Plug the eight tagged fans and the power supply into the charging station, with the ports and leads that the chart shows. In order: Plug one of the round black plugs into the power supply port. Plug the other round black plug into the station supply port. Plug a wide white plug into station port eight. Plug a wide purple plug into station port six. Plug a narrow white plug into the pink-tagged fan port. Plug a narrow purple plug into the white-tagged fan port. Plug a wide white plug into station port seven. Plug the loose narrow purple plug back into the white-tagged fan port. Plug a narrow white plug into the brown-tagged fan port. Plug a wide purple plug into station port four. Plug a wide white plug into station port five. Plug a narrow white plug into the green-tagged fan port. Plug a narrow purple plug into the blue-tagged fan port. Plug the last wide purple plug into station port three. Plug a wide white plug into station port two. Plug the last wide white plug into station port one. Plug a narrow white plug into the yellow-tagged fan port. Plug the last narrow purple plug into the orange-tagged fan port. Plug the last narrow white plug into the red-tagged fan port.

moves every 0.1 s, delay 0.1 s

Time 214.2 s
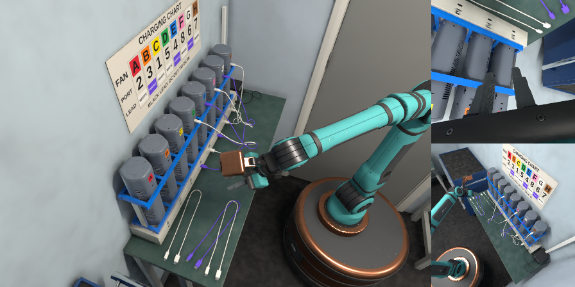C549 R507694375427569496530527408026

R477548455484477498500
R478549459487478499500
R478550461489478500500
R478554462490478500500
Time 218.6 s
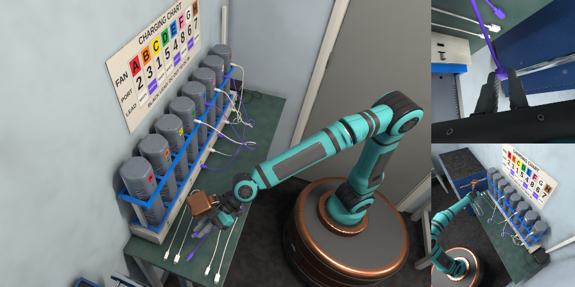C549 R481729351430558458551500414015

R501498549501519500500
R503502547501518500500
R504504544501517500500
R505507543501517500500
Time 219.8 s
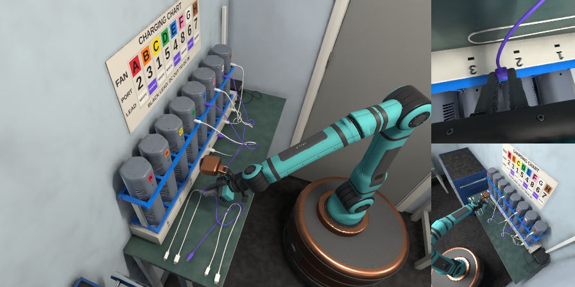C549 R488743402420558517479499402015

R489536538501517500500
R477522527501510499500
R475511518
R483504510
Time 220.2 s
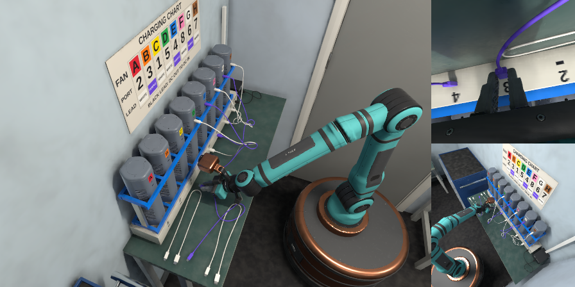C549 R483752413424558530464500407015

R492500505
hold
hold
hold
hold
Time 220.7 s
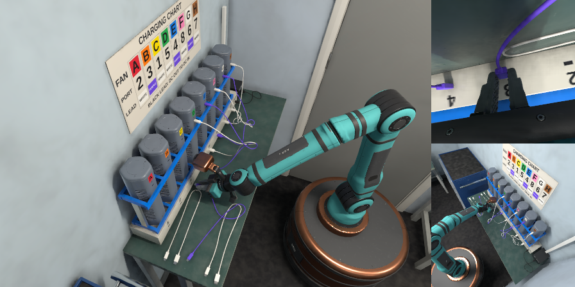C549 R479753414424558531463501407015

hold
R500499501499500498500
R498500502498500496500
R496500502497500495500
R495500502498500496500
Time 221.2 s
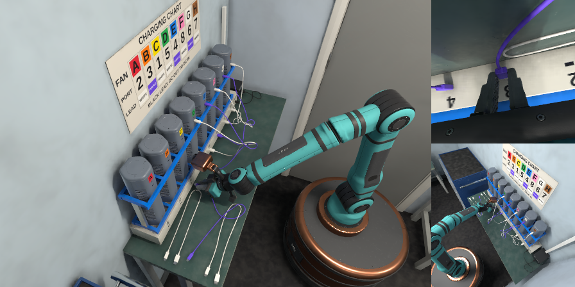C549 R479754415426561530463500407015

R495499502498500497500
R495499503
R495499503
R495499503
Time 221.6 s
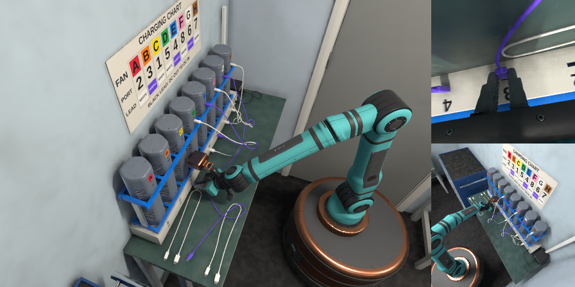C549 R476754416428564528463500407015

R494498503
R494498503
R494498503
R493498504
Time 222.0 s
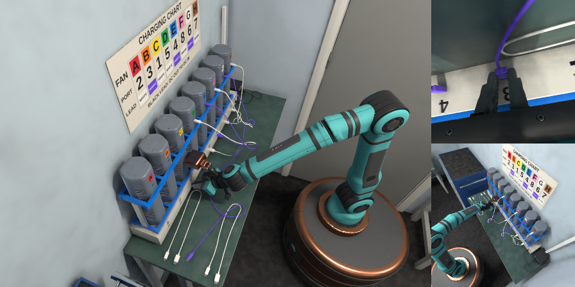C549 R475754416429564528463500407015

R492498504
R492499504
R501499500500500500500
R501499500500500501500
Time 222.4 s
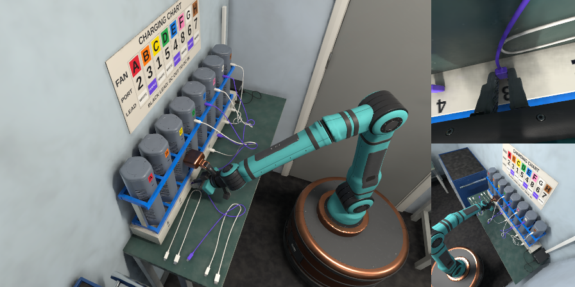C549 R473754417429565528463500407015

hold
hold
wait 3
R501499501501500501500
R502499501
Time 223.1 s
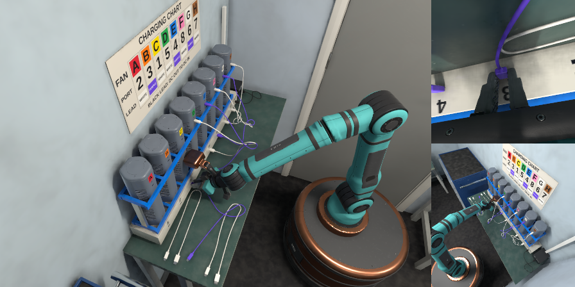C549 R473754417429564528463499407015

hold
hold
hold
R502499500500500500514
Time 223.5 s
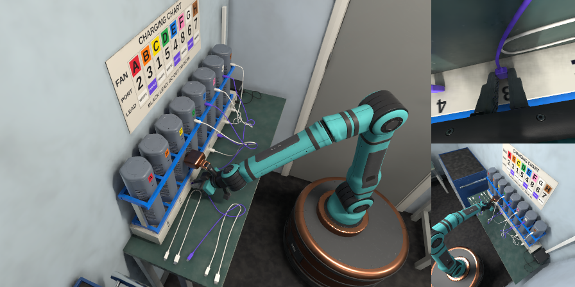C549 R473754417428564528463500407015

R502499500500500500511
R502498500
hold
R504495499
